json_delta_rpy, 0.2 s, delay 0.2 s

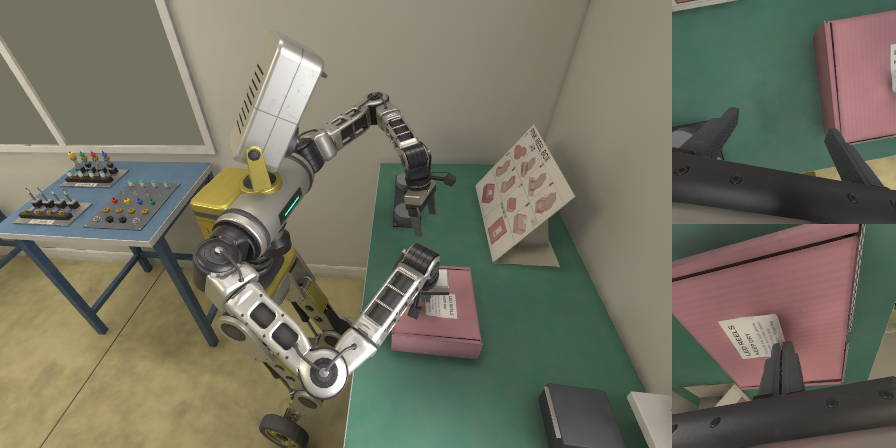R 448 4 113, 6 33 -94, -98 -18 -13, 0. L 404 240 163, 22 -4 -97, -20 -98 -1, 100. Base. Camera 491 -593 858, -31 70 -64, 93 35 -8

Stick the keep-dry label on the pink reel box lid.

{"right": {"position": {"x": -1.7, "y": 8.1, "z": 1.2}, "rotation": {"roll": -0.6, "pitch": 2.8, "yaw": 0.0}, "grip": 0.41}}
